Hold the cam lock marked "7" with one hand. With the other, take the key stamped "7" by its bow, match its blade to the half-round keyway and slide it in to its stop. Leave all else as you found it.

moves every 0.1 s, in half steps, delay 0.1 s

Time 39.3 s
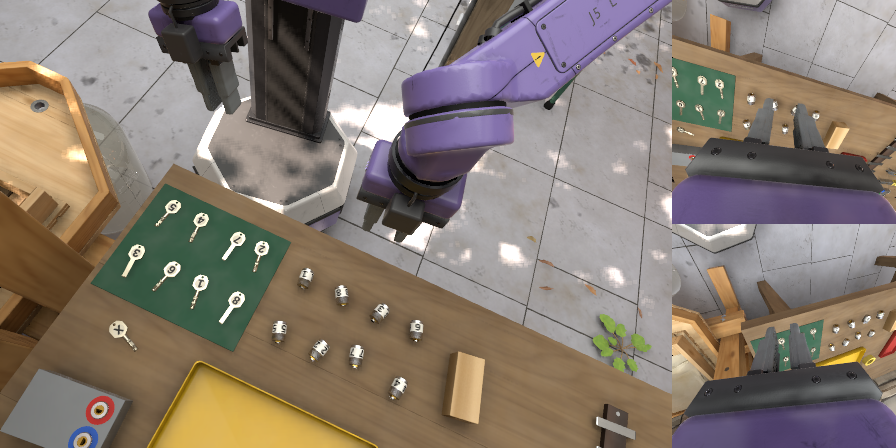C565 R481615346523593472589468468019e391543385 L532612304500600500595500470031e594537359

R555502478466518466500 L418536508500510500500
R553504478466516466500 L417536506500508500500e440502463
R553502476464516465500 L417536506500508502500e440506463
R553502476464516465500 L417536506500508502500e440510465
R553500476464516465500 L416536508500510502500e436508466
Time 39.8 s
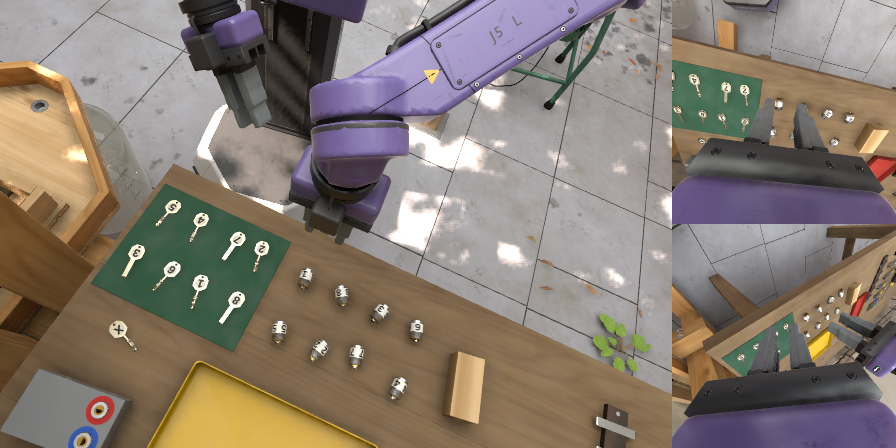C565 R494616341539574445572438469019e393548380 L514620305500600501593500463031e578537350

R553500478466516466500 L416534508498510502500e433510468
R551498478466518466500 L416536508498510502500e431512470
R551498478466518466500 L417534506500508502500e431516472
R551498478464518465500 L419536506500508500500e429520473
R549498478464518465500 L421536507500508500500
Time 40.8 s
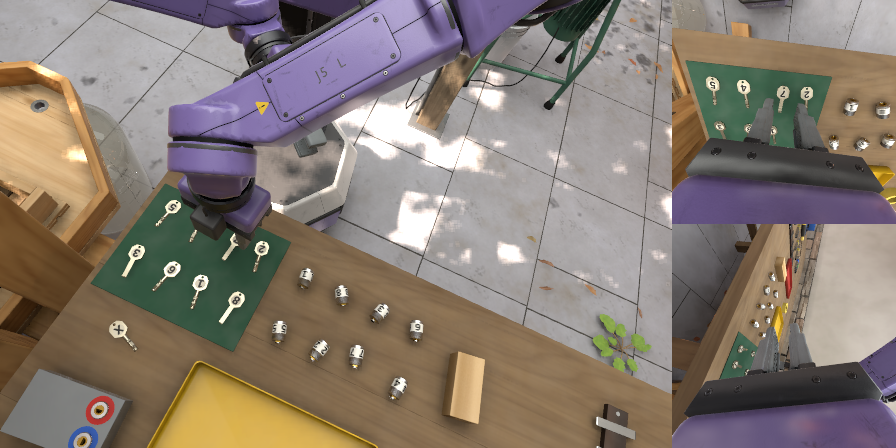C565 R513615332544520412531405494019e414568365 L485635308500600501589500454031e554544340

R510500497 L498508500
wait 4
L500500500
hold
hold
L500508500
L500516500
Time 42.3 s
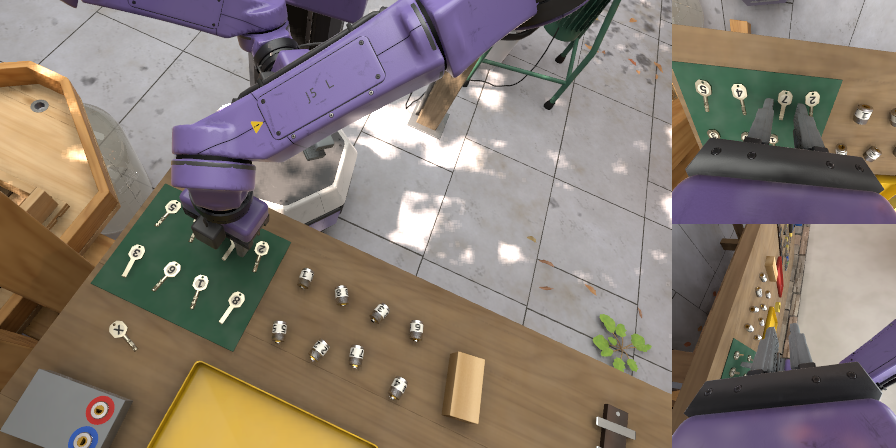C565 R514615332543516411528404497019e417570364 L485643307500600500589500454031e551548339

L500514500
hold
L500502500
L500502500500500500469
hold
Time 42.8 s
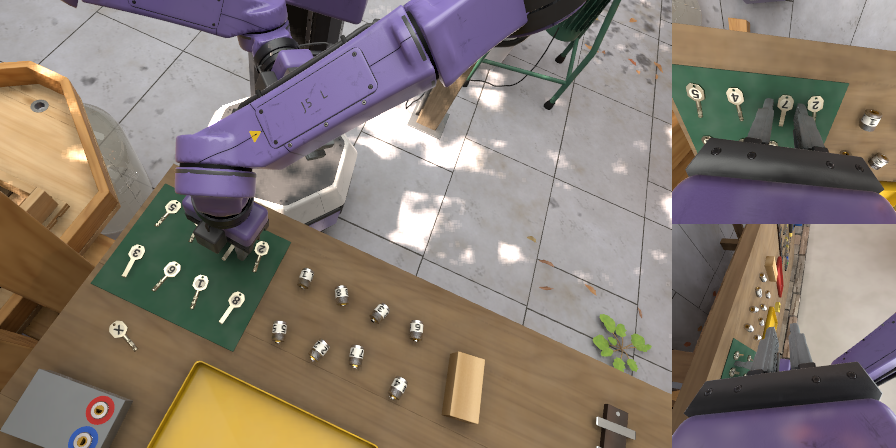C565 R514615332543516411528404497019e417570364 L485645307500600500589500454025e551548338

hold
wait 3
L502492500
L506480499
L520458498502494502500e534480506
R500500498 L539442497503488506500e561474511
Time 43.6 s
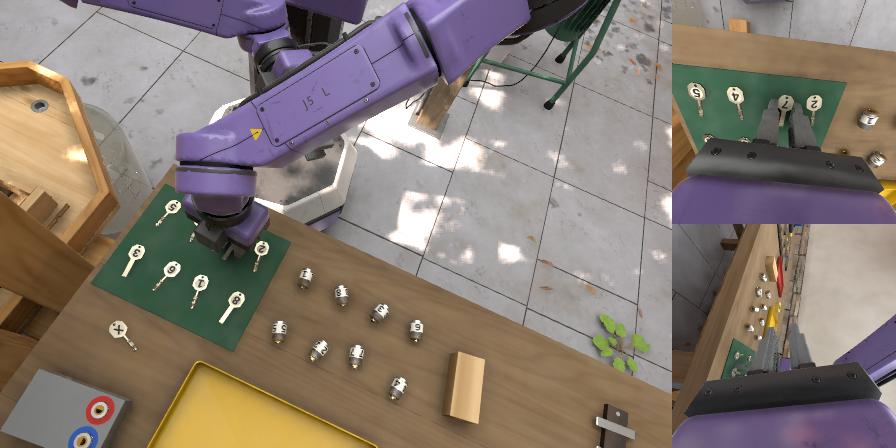C565 R514615332543516411528404497019e417570364 L486642307500600500589500454019e552547339

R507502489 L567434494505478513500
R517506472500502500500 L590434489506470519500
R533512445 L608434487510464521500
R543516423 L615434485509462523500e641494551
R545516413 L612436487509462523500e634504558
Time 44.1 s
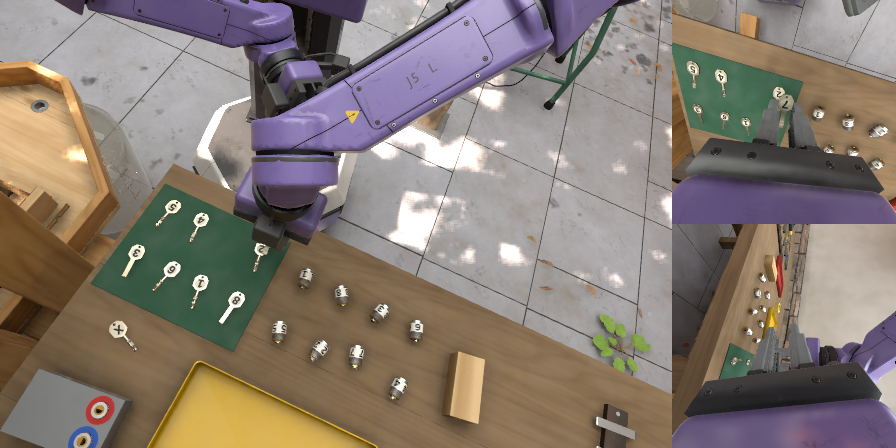C565 R518617324543515411528404497019e420572363 L504629305487599502595514473019e576541346

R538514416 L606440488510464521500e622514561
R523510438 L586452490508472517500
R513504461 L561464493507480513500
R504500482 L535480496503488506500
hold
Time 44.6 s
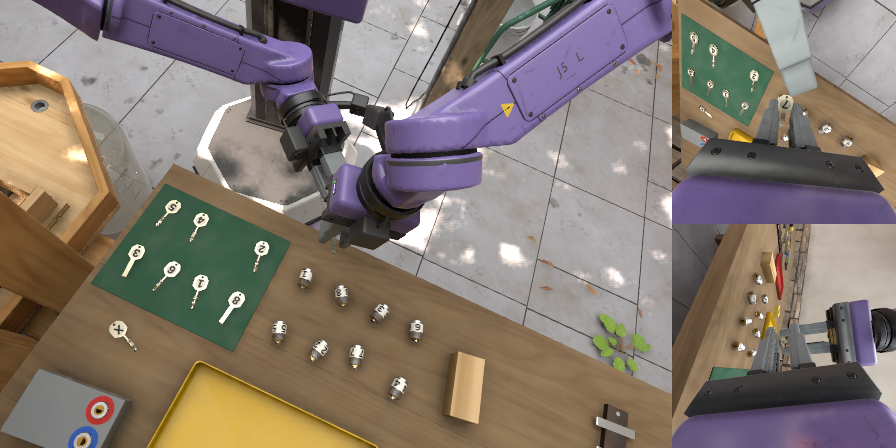C565 R524619312542516411528404497019e424576363 L521619303474596503596527493019e595544356

hold
R498500500
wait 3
L500500500
hold
hold
R500500498494500499500
R500502498490498501500
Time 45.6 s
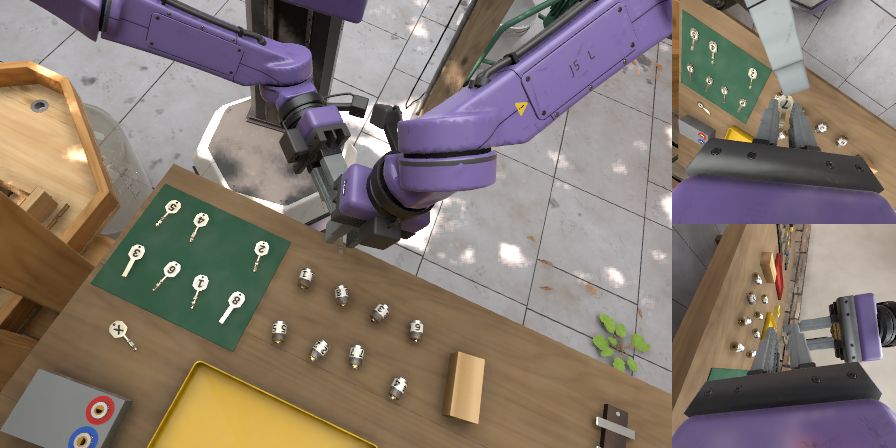C565 R524619312543515411528404497019e424576363 L521619303474596503596526494019e595544356

R499504492484496500500
R499504488480494500500
R498504482484496500500
R498502480488496501500
R498500482
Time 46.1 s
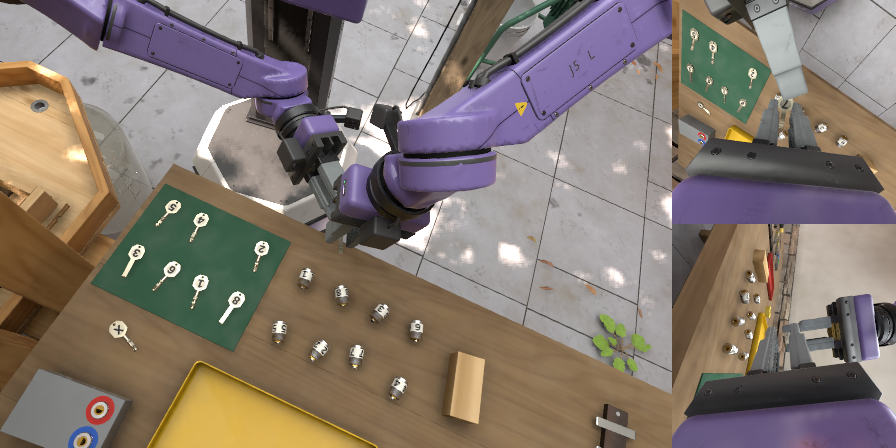C565 R523619309545505411528404509019e424577363 L521619303474596503596526494019e595544356

R500498486
hold
hold
R500500500
R500500500500500500481
hold
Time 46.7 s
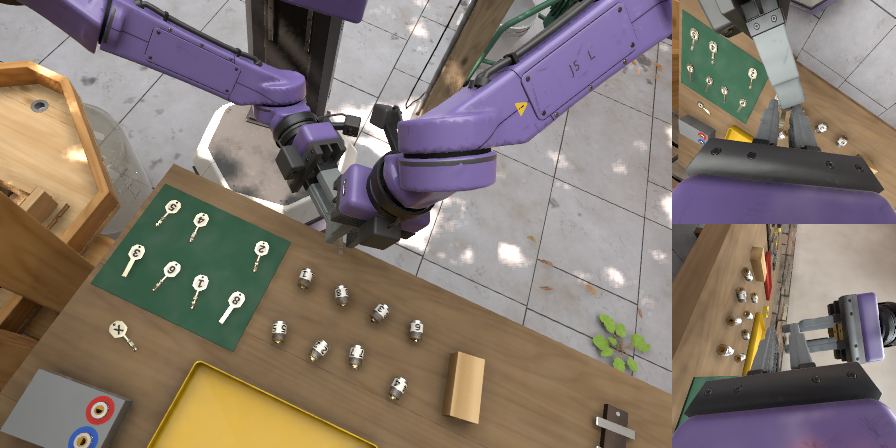C565 R523619307546504411528405510019e424578363 L521619303474596503596526494019e595544356

hold
hold
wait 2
L500500500500500500511
hold
hold
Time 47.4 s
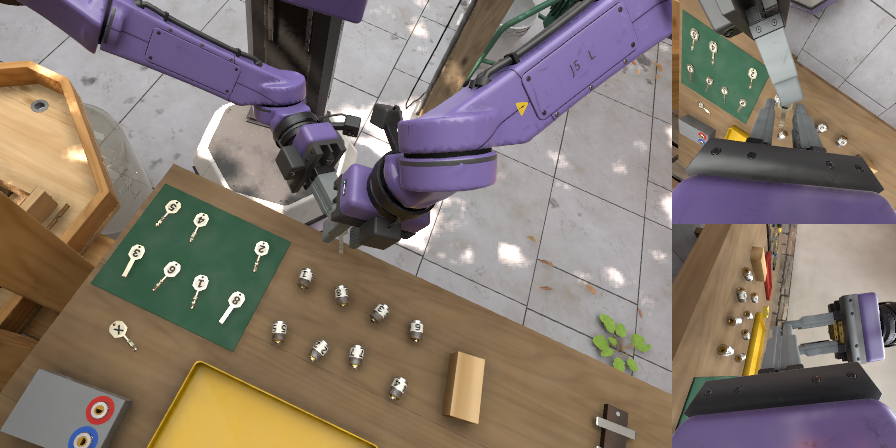C565 R524619307546504411528405510002e424578363 L521619303474596503596526494030e595544356

hold
L500498500
L502492498
L505484491498500498500
L510476481494500497500
L515484459487500494500
L520502436477502491500
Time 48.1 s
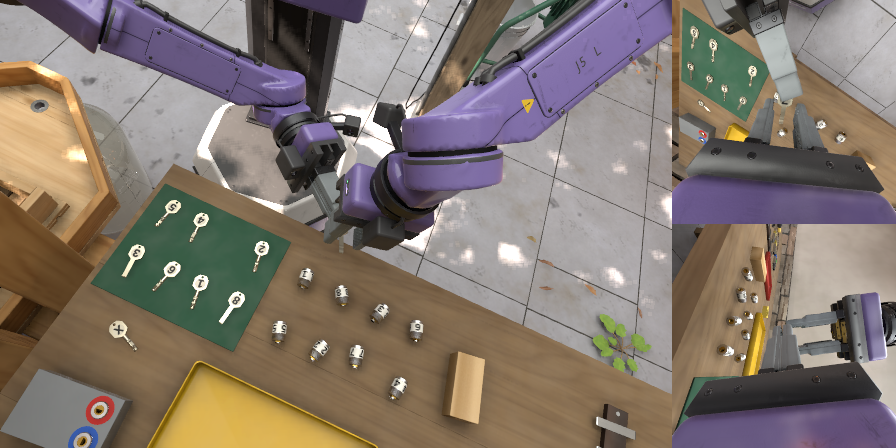C565 R524619307546504411528405510002e424578363 L522616301475597501596525494030e595543357

R503498506502502498500 L522524414467504486500e482504482
R512496516505504493500 L524542398460504483500e477510475
R526492533510508485500 L523554388456504481500e469512470
R544486556515512478500 L524558384454504480500e466514468
R556482571519516472500 L523558394456504483500
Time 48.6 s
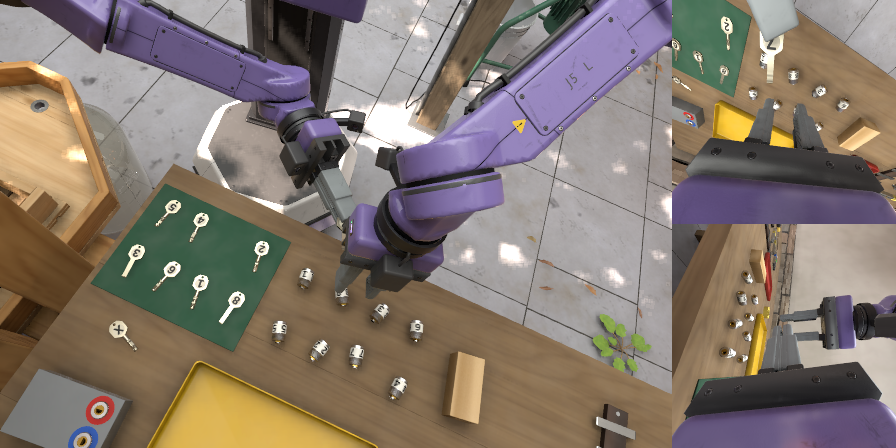C565 R525619309544505410525403507002e426578363 L527621285483597481598514487030e591544353

R563478580524518469500e566526502 L519556410461504485500
R558482573522516470500e566524504 L514550433471504489500
R546486558517514476500 L509540461481502494500
R528490538510508485500 L502526480
R514494520505504493500
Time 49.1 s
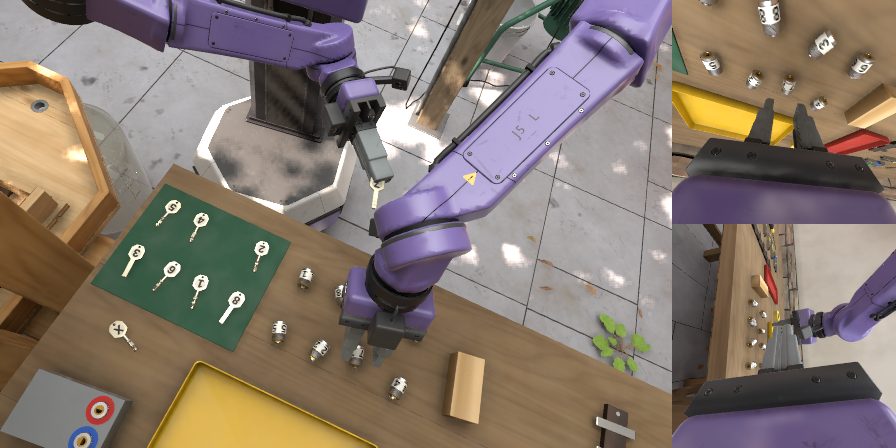C565 R537615325535511407504401490002e440583363 L531633267492591458599500483030e584548347

hold
R502500502 L500502500
hold
hold
hold
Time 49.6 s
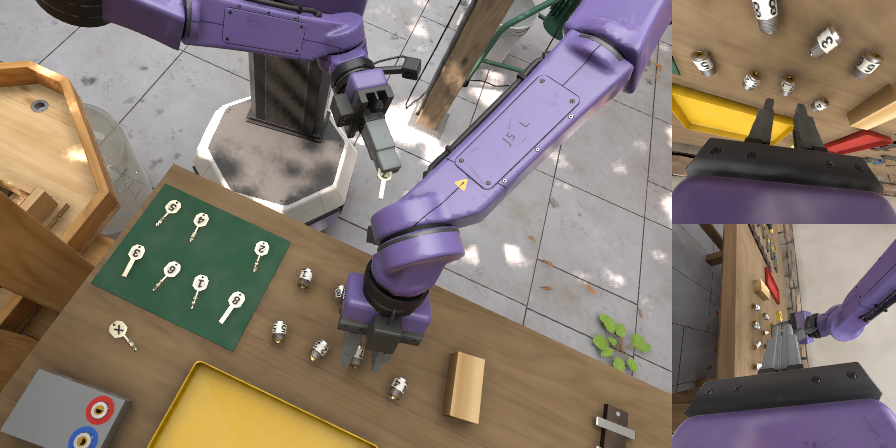C565 R539614326534511407502401489002e441583363 L531634266492590457599500483030e584548346

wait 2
L500504500
L500512500
L500524500
L500534502
L500540502
L502538502
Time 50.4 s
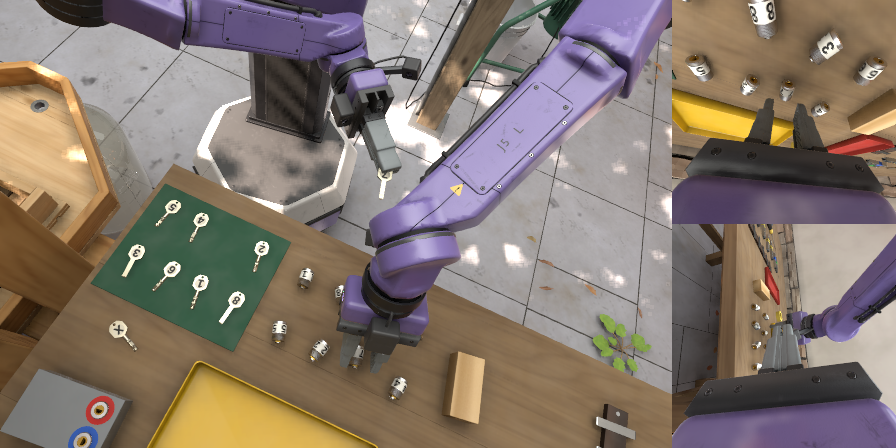C565 R538614326534511407502401489002e441583363 L531639266493590457599500483030e583549345

L500528500498500500500
L500520500
hold
hold
hold
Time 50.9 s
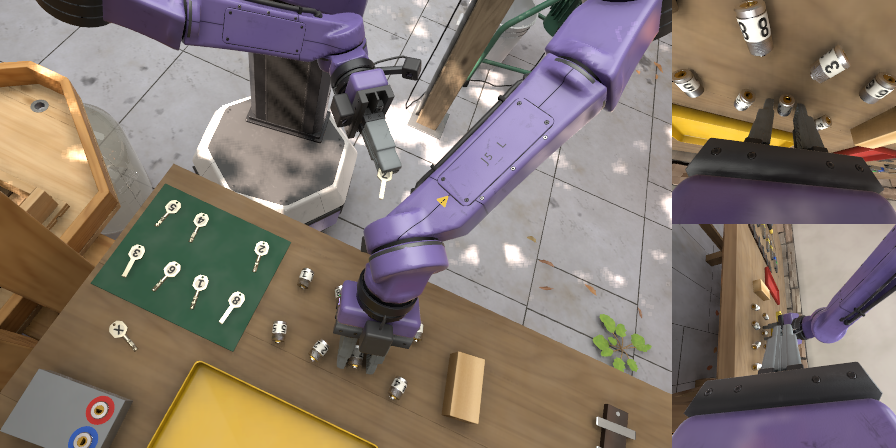C565 R538614326534511407502401489002e441583363 L531644266493590456599500483030e582551344

L500500500500500500470
hold
hold
hold
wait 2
L500488500
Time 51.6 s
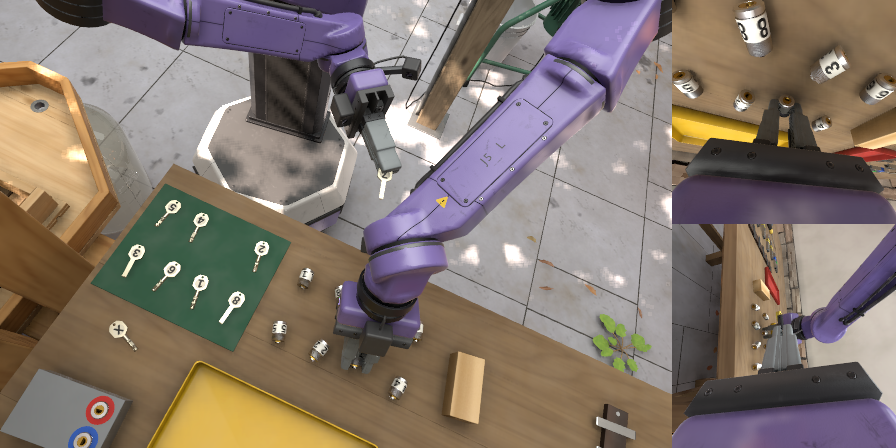C565 R538614326534511407502401489002e441583363 L531644266493590456599500483018e582551344

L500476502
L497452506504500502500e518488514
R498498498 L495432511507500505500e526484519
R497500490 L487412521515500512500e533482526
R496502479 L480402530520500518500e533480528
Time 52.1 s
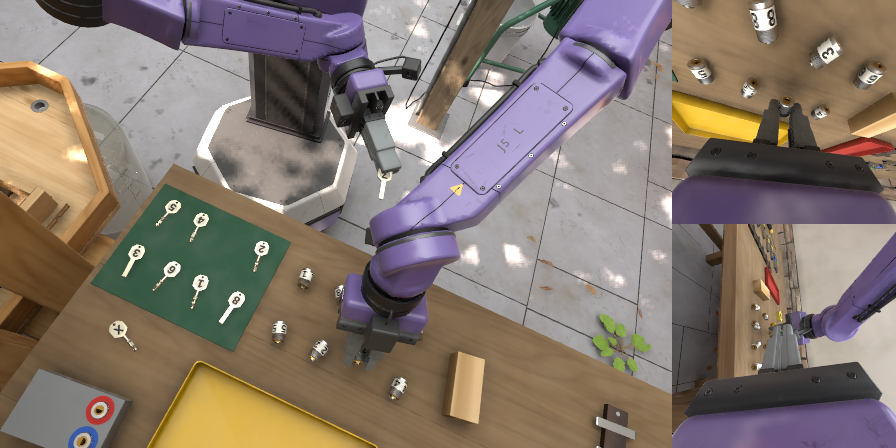C565 R538614326534511407502401489002e441583363 L530634268490591459599503483018e585548347

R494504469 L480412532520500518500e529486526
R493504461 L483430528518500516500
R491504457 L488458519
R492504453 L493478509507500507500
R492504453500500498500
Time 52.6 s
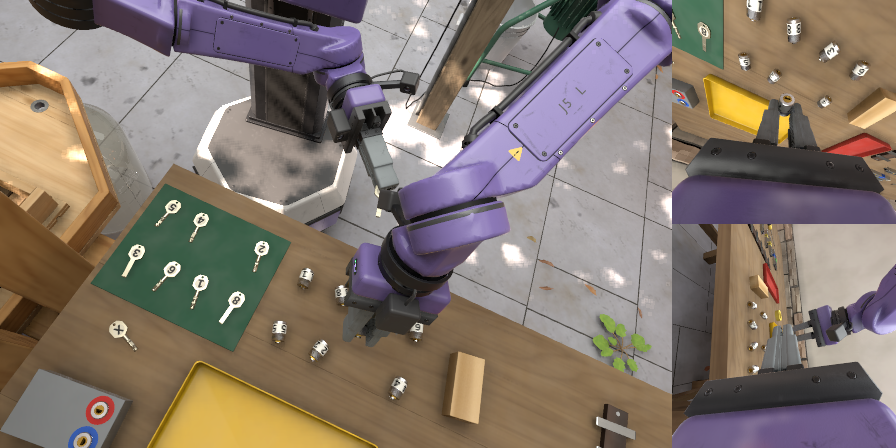C565 R537615318534511407502401489002e438584363 L527621273481593469598515484018e590546351

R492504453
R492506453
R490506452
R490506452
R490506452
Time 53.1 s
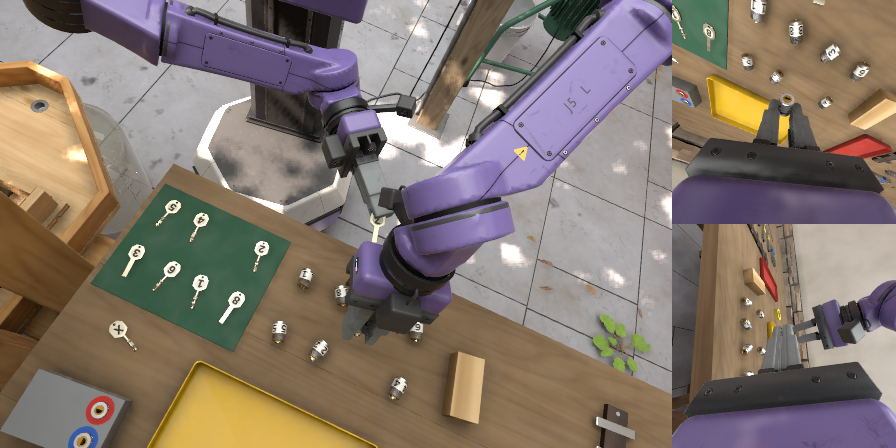C565 R535616308534511407501401489002e436586363 L527620273480593470598516484018e590546351

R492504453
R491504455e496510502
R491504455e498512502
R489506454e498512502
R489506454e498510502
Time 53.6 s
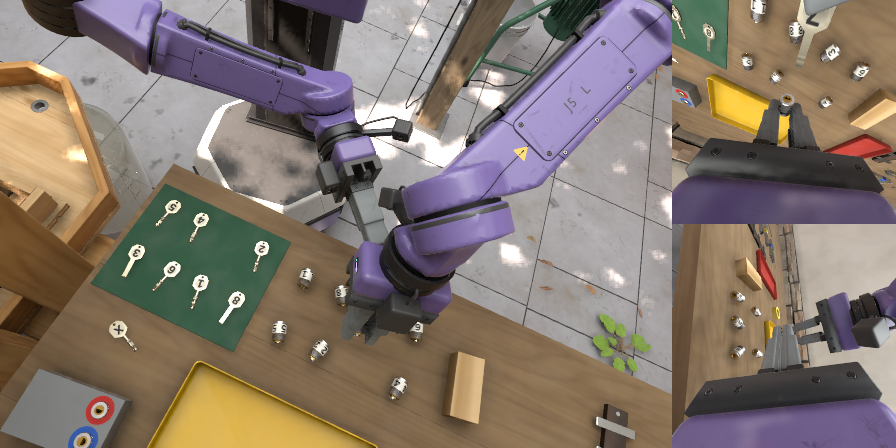C565 R533617298534511407501401489002e436588364 L527620273480593470598516484018e590546351

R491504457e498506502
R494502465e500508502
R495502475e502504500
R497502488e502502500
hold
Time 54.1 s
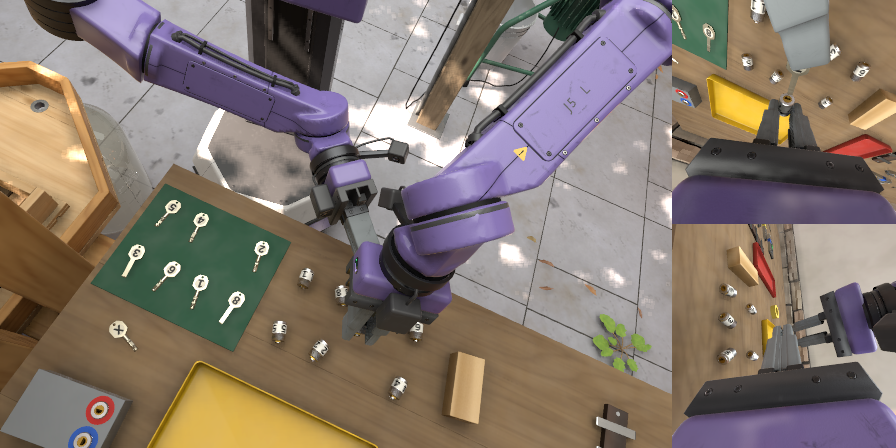C565 R532618291534511407501401489002e436589364 L527620273480593470598516484018e590546351

hold
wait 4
R498500498
R498500496
R497502494
R497502494
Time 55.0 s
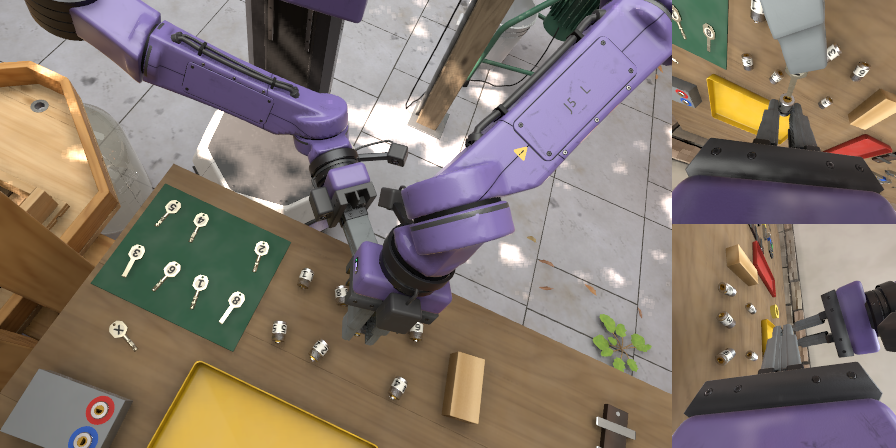C565 R532619290534511407501401489002e436589364 L527620273480593470598516484018e590546351

R499500494
R499500494
R499500492
R497500492
R497500490
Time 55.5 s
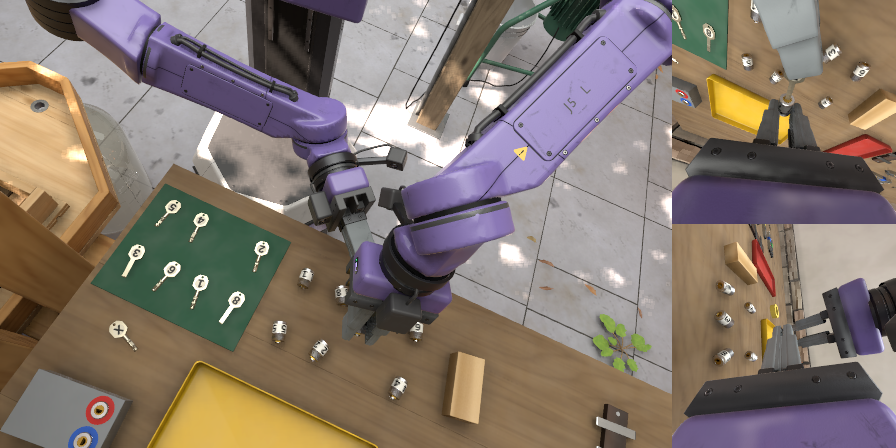C565 R532619289534511407501401489002e436589364 L527620273480593470598516484018e590546351

R497500490
R497502488
R497502488
R498502486
R498500486
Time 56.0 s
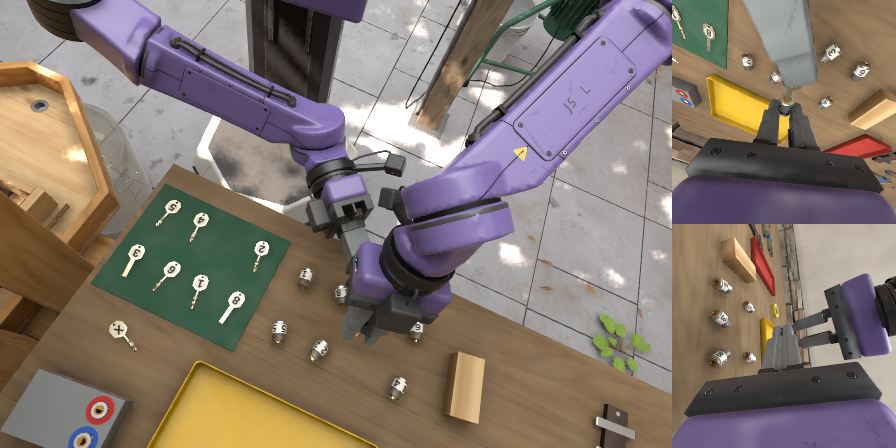C565 R531619286534511407501401489002e436589364 L527620273480593470598516484018e590546351

R497500488
R497500488
R497500490
R497500490
R497500492
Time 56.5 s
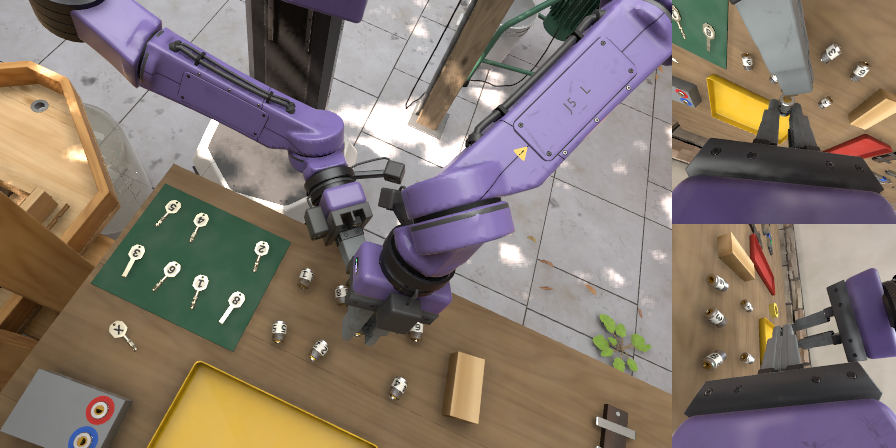C565 R531619284534511407501401489002e437590364 L527620272480593469598516484018e590546351

hold
hold
hold
R499500494500500500520
hold
hold
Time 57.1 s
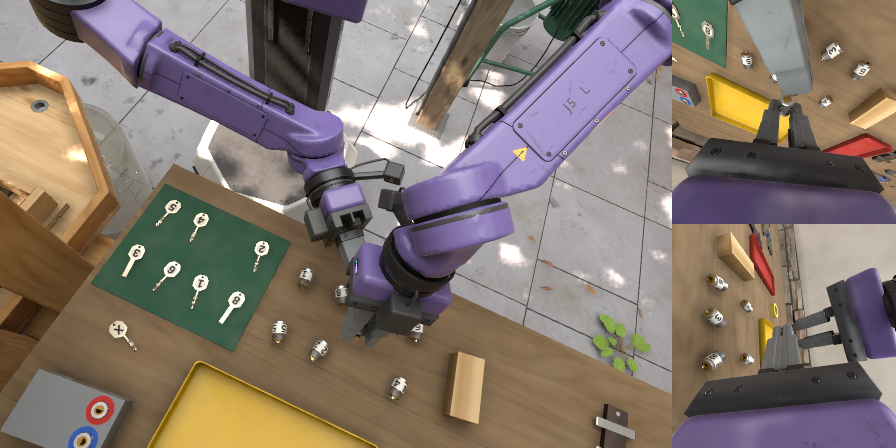C565 R531619283534511407501401489016e437590364 L527620272480593469598516484018e590546351

hold
R500500502
R500498504
R500498514
R502496530
R504492555
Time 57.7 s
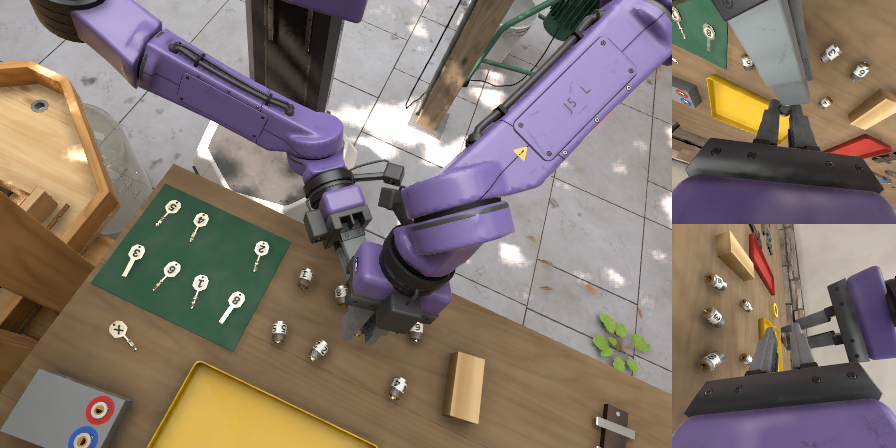C565 R531619284534511407501401489022e436589364 L527620273480593470598516484018e590546351

R501488581e476490497
R493482606e468484496 L502504498498500498500
R485480623e466478496 L505514495496500496500
R483478629e470474496 L508536485491500491500
R481478623e478476497 L515564474484500484500
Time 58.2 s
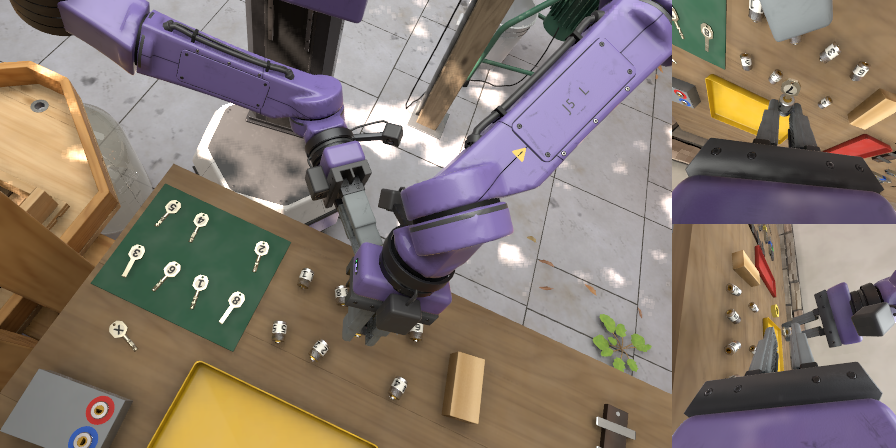C565 R530617300535511407501401489022e431587363 L527621272481593469598515484018e590546351

R484482599e486480498 L518586468480500482500
R490488567e498482498 L518594468482500482500
R494494538e500486498 L513586475485500488500
Re504492498 L510568487491500493500
L505548495
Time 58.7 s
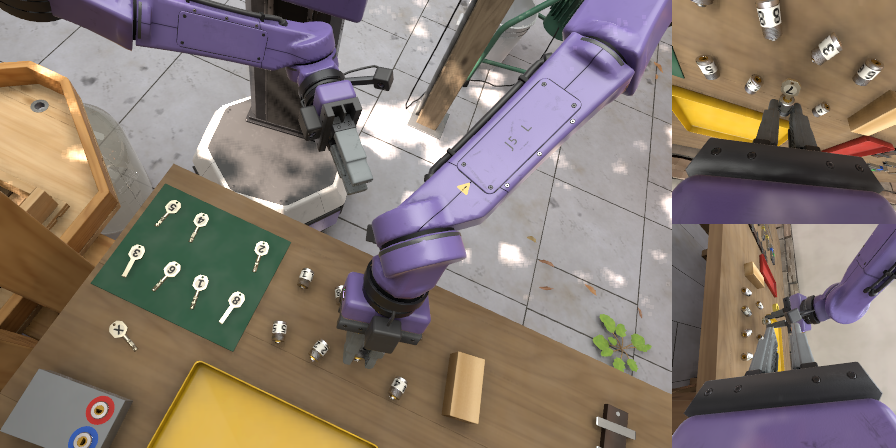C565 R527613319535511407501401489022e428582363 L530639266492591459599501483018e583550345

L502528500
L500514500
hold
L500502500
hold
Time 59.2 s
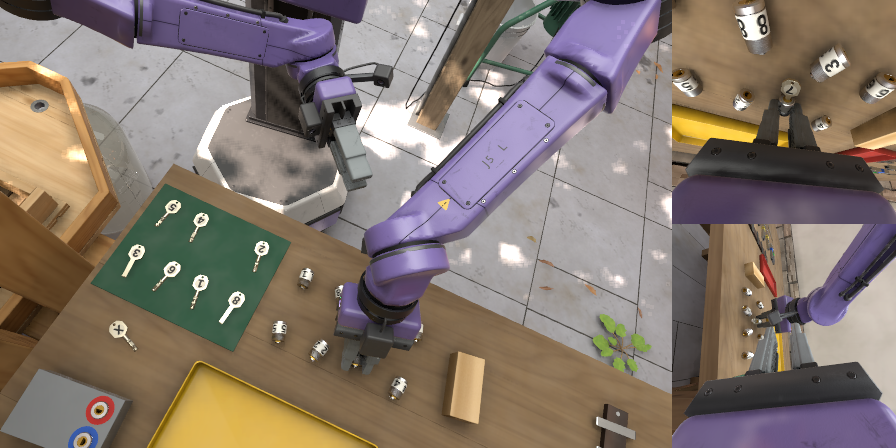C565 R527613320534511407501401489022e429582363 L531644266493590457599500483018e582551344

hold
L500500500500500500512
hold
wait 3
L500498502
L500488502
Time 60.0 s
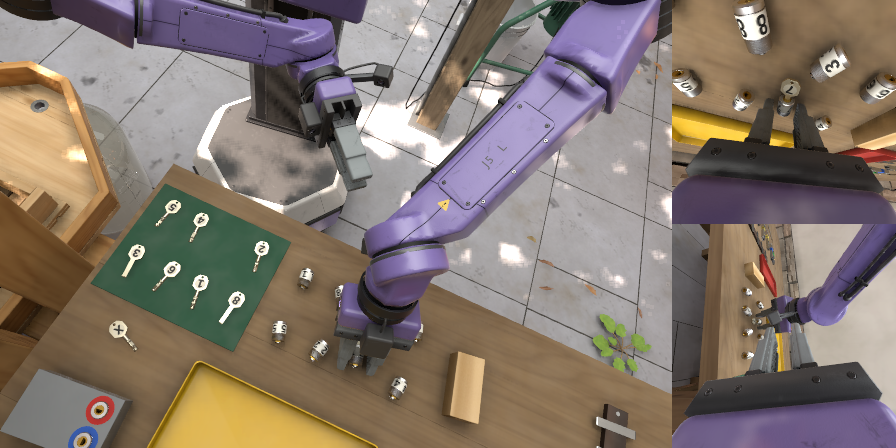C565 R527613320534511407501401489022e429582363 L531644266492590457599500483030e582551344

L500474502
L501452506
L504432515
L507418525e532466532
L508412533e538466539
